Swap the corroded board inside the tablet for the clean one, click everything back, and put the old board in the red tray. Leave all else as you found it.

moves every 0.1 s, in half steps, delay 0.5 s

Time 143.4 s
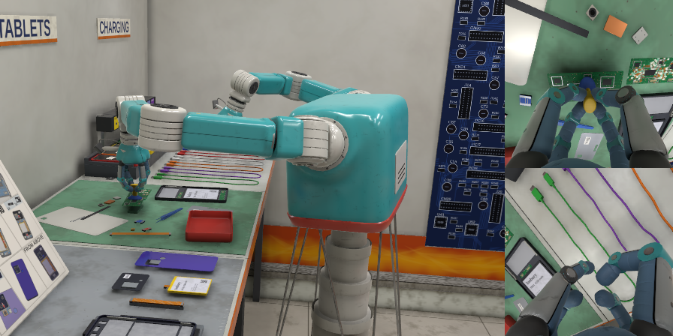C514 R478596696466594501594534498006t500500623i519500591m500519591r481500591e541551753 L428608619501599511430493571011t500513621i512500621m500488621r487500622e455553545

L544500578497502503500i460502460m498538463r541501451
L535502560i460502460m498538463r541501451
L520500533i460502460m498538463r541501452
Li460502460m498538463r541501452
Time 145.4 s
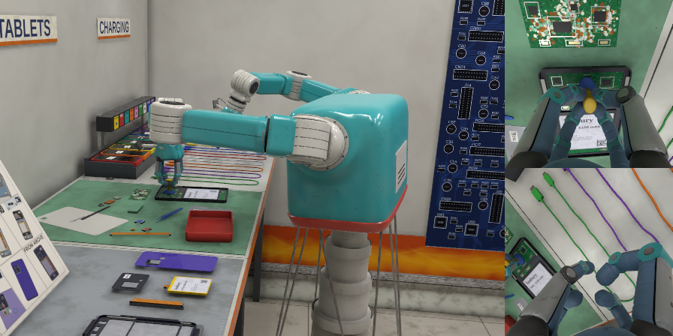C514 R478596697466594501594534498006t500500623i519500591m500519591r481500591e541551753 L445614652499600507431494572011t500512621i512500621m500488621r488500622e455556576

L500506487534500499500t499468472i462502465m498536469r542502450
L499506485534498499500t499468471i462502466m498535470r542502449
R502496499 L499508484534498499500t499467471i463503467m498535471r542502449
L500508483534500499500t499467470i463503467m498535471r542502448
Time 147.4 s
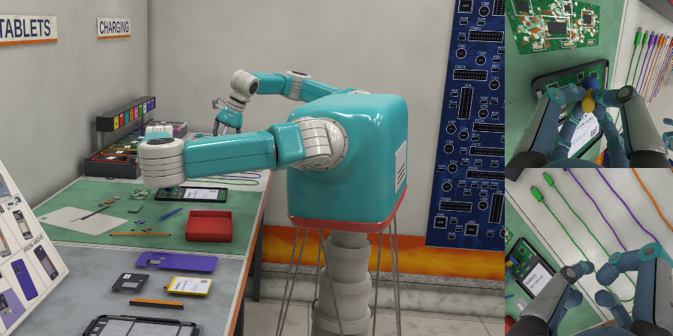C514 R478596697466594501594534498006t500500623i519500591m500519591r481500591e541551753 L445610648501577564431455556011t500512620i513500622m500488622r488500620e456567541

L510496492494486496500t499476483i468503476m497529479r535503467
L516496486488476489500t499476483i468503476m497529479r535503468
L525494481485470488500t499476483i468503476m497529479r535503468
L530496477485470488500t499476483i468503476m497529479r535503468
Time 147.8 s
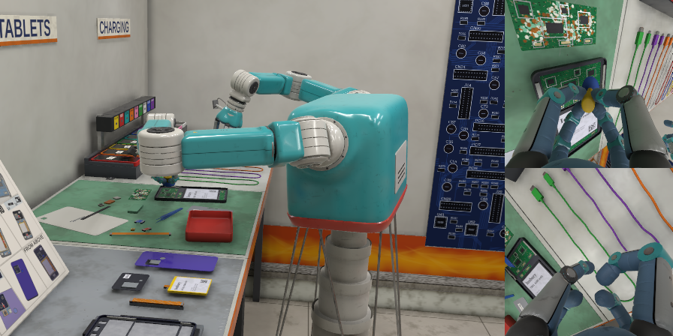C514 R478596697466594501594534498006t500500623i519500591m500519591r481500591e541551753 L445609647501579561430457558012t500512620i513500623m500487622r488500621e455565542

L531496474485470488500t499476483i468503476m498529479r535503468
L531496474483470489500t499476483i468503475m498529478r535503468
L529496475483470489500t499476483i468503475m498529478r535503468
L529498475485470486500t499476483i468503475m498529478r535503468
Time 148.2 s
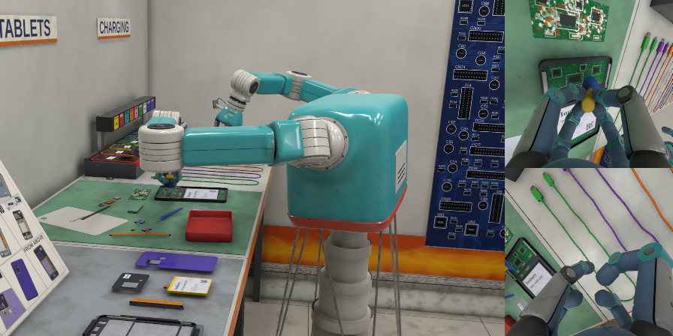C514 R478596697466594501594534498006t500500623i519500591m500519591r481500591e541551753 L448609645497584554420466549012t500512621i513500623m500487622r488500621e455562542

L531496472485470486500t499476483i468503475m498530478r535503468
L531496474485470488500i467503475m498530478r535503468
L531496474485470488500i467503475m498530478r535503468
L529496475485470488500i467503475m498530478r535503469
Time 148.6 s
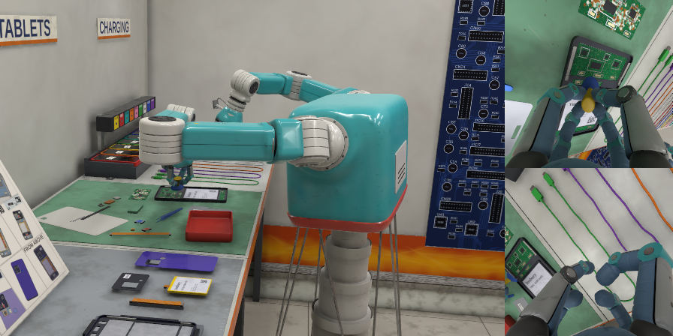C514 R478596697466594501594534498006t500500623i519500591m500519591r481500591e541551753 L454608639493590543408478532012t500512621i513500623m500487622r488500621e455559543

L529496475485470486500i467503474m498530477r535503468e499484511
L529498475485470486500t499477483i467503474m498530477r534503468e499486511
L531498474483472489500i467503474m498530477r534503468e499488509
L531496474485472488500i467503474m498530477r534503469
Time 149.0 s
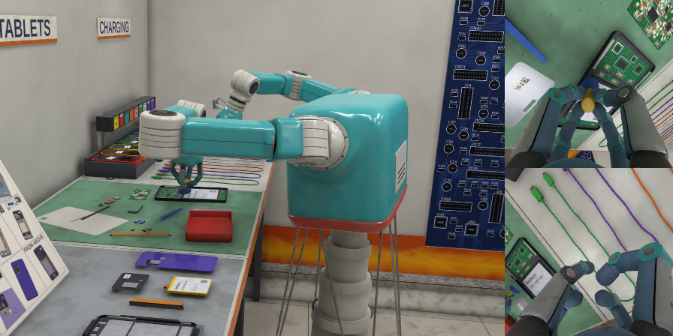C514 R478596697466594501594534498006t500500623i519500591m500519591r481500591e541551753 L461608633494595530401490512012t500512621i513500623m500487622r488500621e455556544

L529496475485470488500i467503474m498530477r534503469
L529496475485470488500i467503474m498530477r534503469
L529498475485470486500t499477484i467503474m498530477r534503469
L528498476485470486500i467503474m498530477r534503469
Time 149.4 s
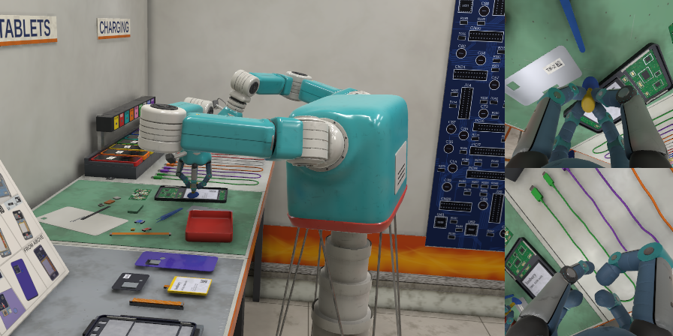C514 R478596697466594501594534498006t500500623i519500591m500519591r481500591e541552753 L467609626497598517400499490012t500512621i513500623m500487622r488500621e455553545

L523498480483470489500i467503474m498530477r534503470
L516498486486472490500i467503474m498530477r534503470
L510498492491484493500i467503474m498530477r534503470
Li467503474m498530477r534503470
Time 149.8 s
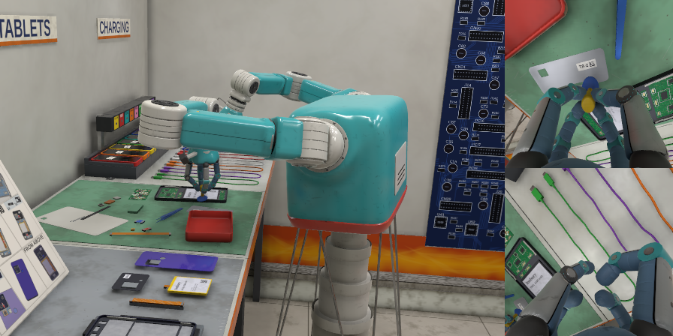C514 R478596697466594501594534498006t500500623i519500591m500519591r481500591e541552753 L473608621504600506406506467012t500512621i513500623m500487622r488500621e455552546

Li467503473m498530477r534503470
Li467503473m498530477r534503470
L500500500i467503473m498530476r534503470
L500514500501500502500i467503473m498530476r534503470
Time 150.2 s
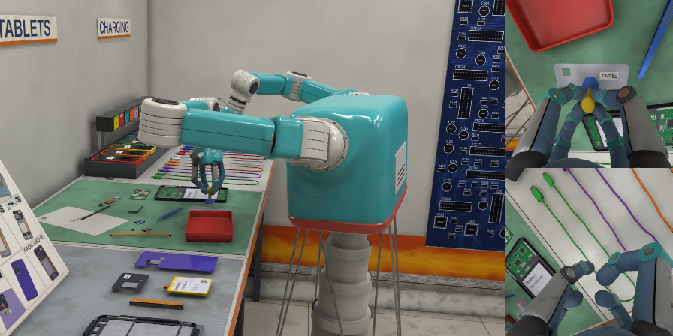C514 R478596697466594501594534498006t500500623i519500591m500519591r481500591e541552753 L477609617511599497414508449012t500512621i513500623m500487622r488500621e455551547

L501526502i467503473m498530476r534503470
L503526501i467503473m498530476r534503470
L502520499i467503473m498530476r534503470
L502516499i467503472m498531476r534503470
L502514499i467503472m498531476r534503470
Lt500475481i463503467m498534471r537502465
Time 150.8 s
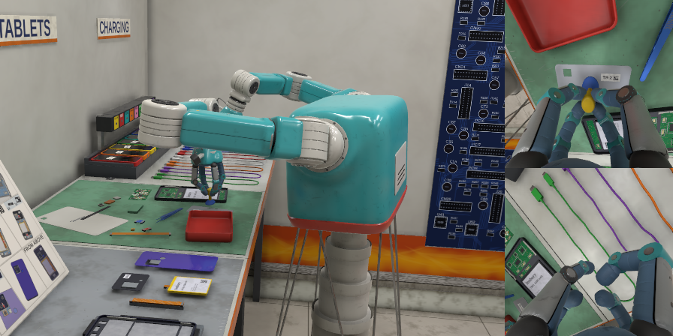C514 R478596697466594501594534498006t500500623i519500591m500519591r481500591e541552753 L477611617511599497414508449012t500512621i513500623m500487622r488500621e454553548

L499512498500500500500t500472478i460500460m500538462r538500464
L499506498t500470474i458500454m500540456r540500458
L501498497t500476482i464500468m500534469r534500471
L502496499t500491495i485500492m500514492r514500492
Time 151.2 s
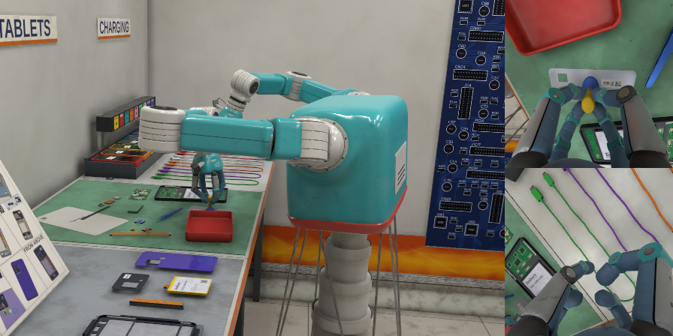C514 R478596697466594501594534498006t500500623i519500591m500519591r481500591e541552753 L477615617511599497414508449012t500512621i513500622m500488622r488500621e454555548

L500496500t500501500i501500500m500499500r500500501
Lt500502500i502500500m500498500r499500500
Lt500503500i503500500m500497500r498500500
Lt500503499i503500499m500497499r497500499
